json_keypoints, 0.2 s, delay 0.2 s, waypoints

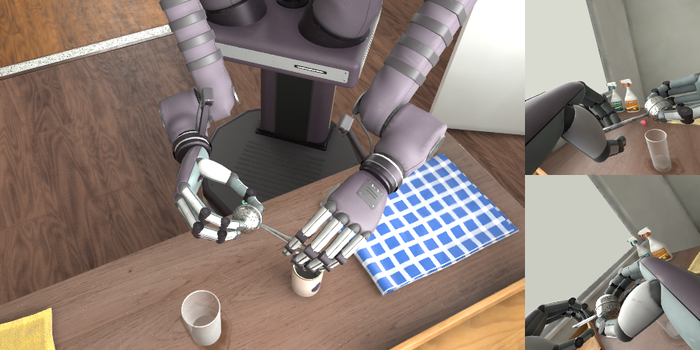R 709 146 229, 32 94 -15, 94 -29 19, 37, tips 15 13 140, 21 65 141, 4 66 141, -12 59 136, -27 61 121. L 720 231 208, 51 -50 -70, -80 1 -59, 20, tips 15 -25 139, 21 -59 140, 4 -59 141, -13 -60 136, -28 -62 121. Camera 1062 298 807, -59 -21 -78, -33 94 0
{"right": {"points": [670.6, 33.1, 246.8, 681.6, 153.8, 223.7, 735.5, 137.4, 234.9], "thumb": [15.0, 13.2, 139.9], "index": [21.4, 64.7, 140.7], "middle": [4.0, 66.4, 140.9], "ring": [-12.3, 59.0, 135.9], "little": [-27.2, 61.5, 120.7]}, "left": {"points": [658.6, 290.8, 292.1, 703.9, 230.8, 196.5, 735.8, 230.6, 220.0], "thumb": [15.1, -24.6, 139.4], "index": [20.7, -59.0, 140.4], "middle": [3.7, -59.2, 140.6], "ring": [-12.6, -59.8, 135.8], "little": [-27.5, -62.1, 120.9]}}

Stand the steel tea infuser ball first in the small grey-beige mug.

{"right": {"points": [670.7, 33.2, 247.7, 688.2, 151.8, 225.1, 728.8, 139.5, 233.7], "thumb": [16.8, 24.2, 138.3], "index": [20.7, 57.4, 138.6], "middle": [4.6, 60.2, 138.8], "ring": [-12.3, 59.0, 136.0]}, "left": {"points": [652.0, 284.7, 304.4, 700.8, 232.9, 205.9, 732.0, 231.7, 229.8], "thumb": [15.4, -24.8, 139.7], "index": [20.7, -59.1, 140.3], "middle": [3.8, -58.5, 140.8], "ring": [-12.9, -59.8, 135.5], "little": [-27.5, -61.8, 120.8]}}
